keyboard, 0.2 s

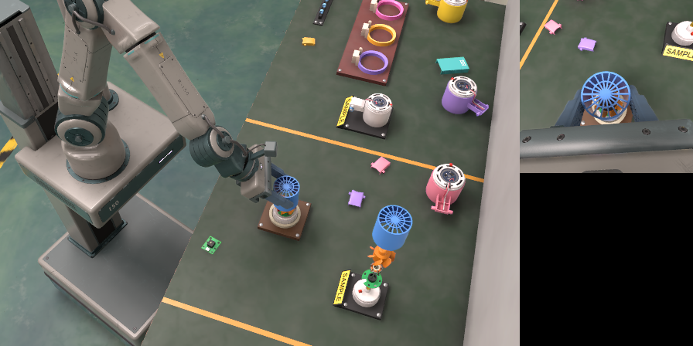R 58 1027 677, 69 73 1, 1 0 -100, 57. Base. Camera 1140, 0 82 58, 100 0 0

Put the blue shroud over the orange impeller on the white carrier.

> d1 f2 x6
